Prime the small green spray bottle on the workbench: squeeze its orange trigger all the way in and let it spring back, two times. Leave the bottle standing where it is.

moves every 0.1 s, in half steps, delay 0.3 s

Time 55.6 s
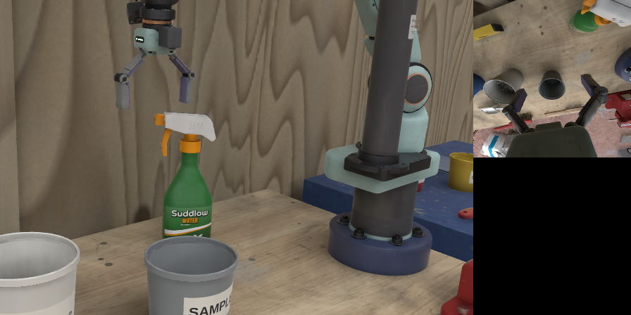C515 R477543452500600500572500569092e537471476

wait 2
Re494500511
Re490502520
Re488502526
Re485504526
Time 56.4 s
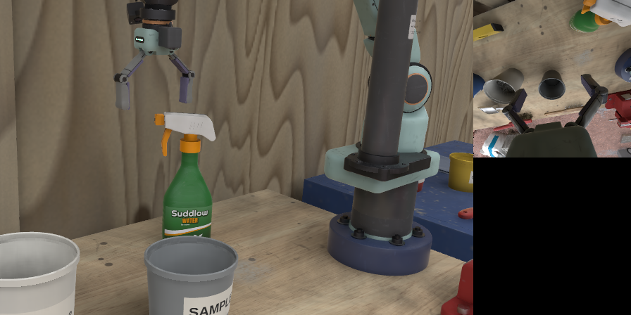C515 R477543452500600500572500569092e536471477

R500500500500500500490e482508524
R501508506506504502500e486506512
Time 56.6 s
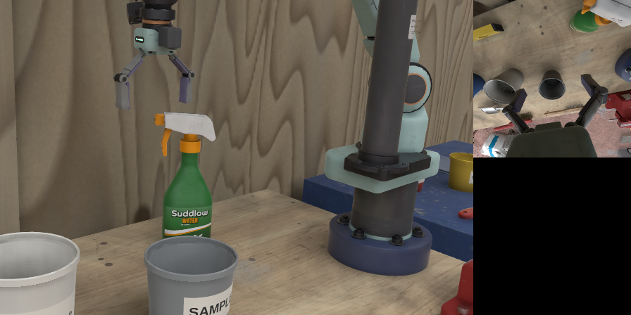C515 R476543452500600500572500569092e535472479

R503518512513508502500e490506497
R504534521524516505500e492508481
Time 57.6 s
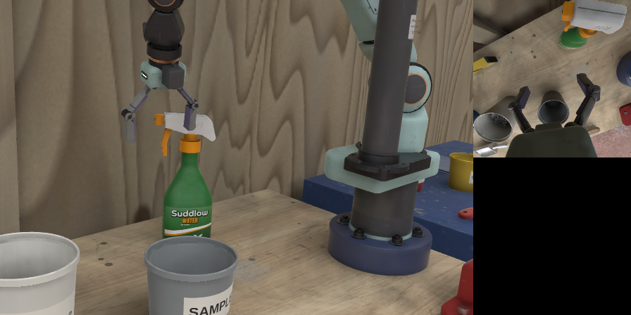C515 R478554459495596527584489553082e530475475

R506538535542526514500
R507532530539524512500
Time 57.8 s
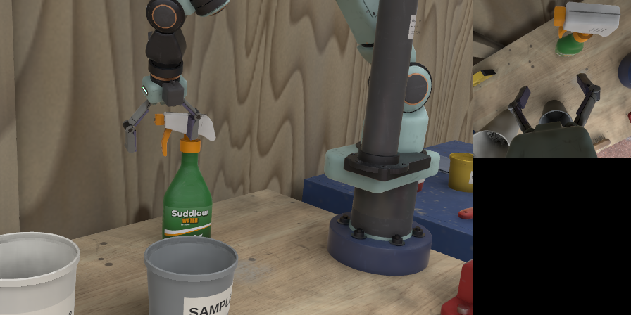C515 R478558462495592538588486546082e527478472

R505524526534522511500
R504518521528518509500e476540469
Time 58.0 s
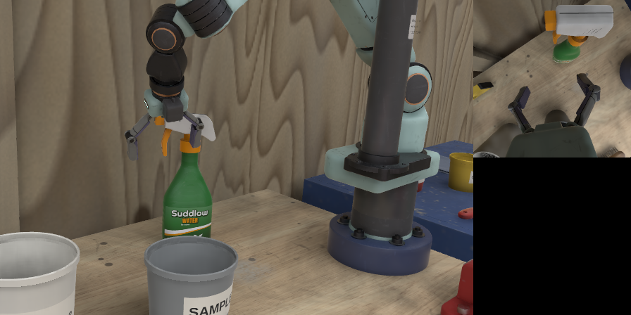C515 R479562465495587549591484537082e525481468

R504512515522516507500e478534479
R503508510515510504500
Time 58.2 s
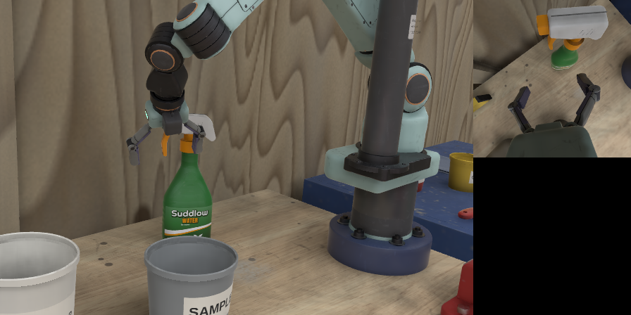C515 R479564467496582557594484530082e523484464

R502504507510508503500
hold
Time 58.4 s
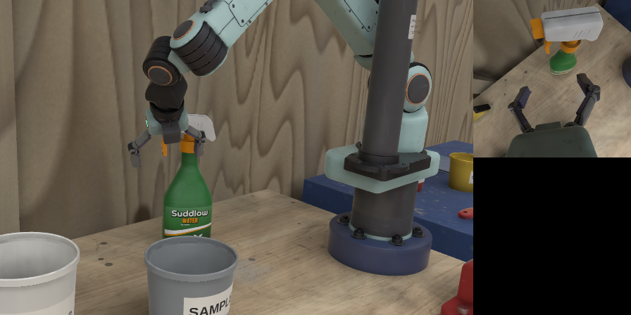C515 R480566469497577564596484524082e522487461

hold
hold
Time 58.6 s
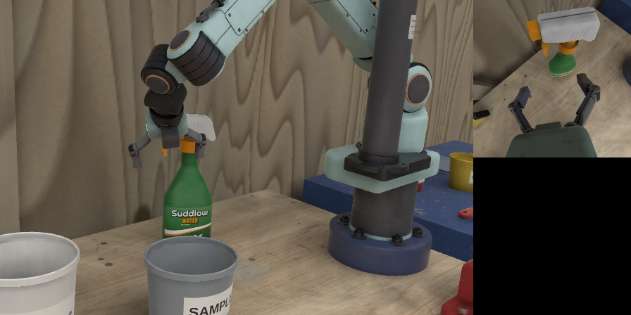C515 R480566469498574567597484520082e520489459

hold
R503504520506506499500
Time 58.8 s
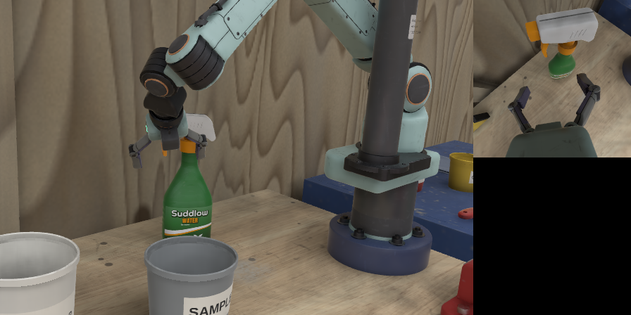C515 R480566470499573568597484519082e519490459

R507506538514512498500
R512510561522522497500
R515510574527526498500
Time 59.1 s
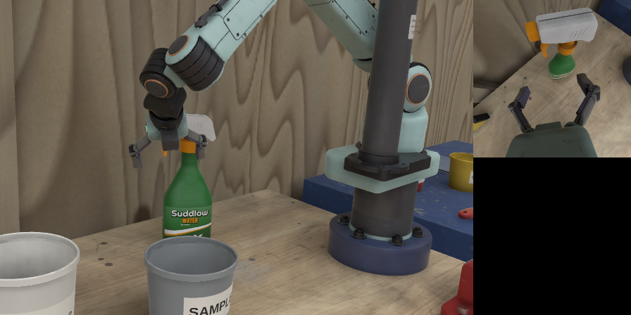C515 R480566470499573568597484519082e519491459

R515508574527526498500
R514504565524522498500
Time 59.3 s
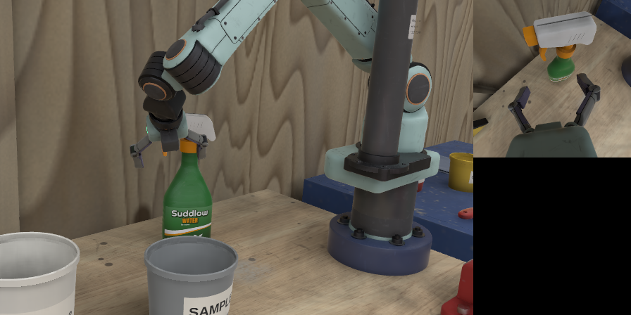C515 R481567473501571571597483515082e519491459

R511502548518518499500
R508500533513512500500
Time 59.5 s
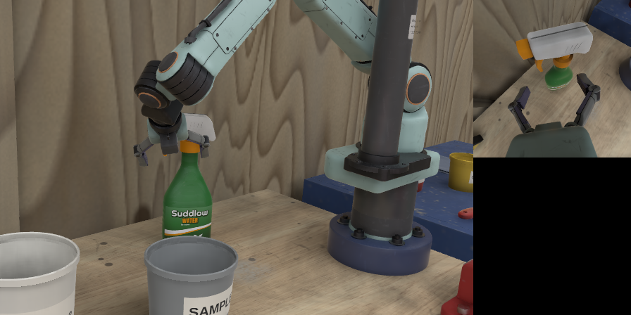C515 R482568478507566575598482507082e517493458

hold
R502500511
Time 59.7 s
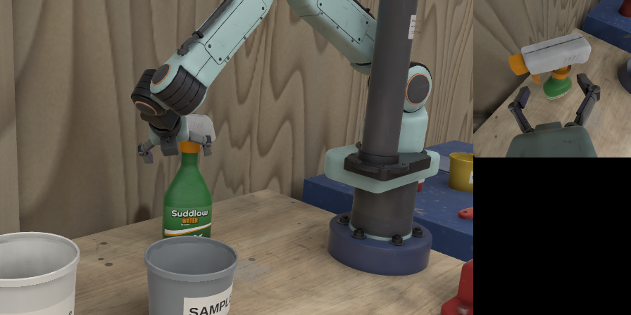C515 R483568483512561579598481500082e515495458

hold
hold
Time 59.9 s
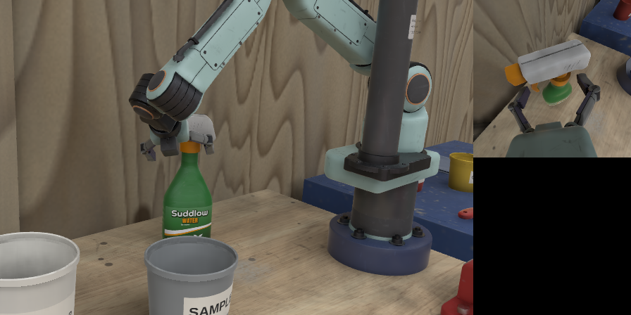C515 R483568485514558580598481496082e514497458

R500500500
hold
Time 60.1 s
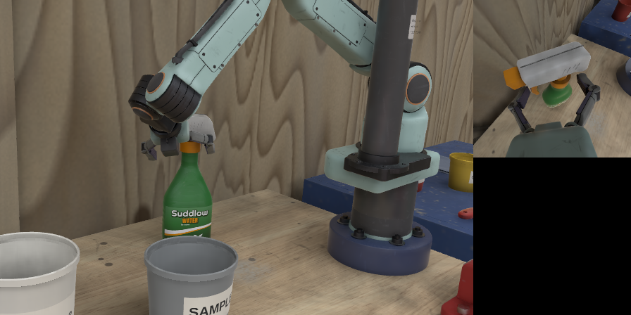C515 R484568486515557580598481495082e514497458

R500500500500500500460
R500500500500500500460
R500500500500500500460
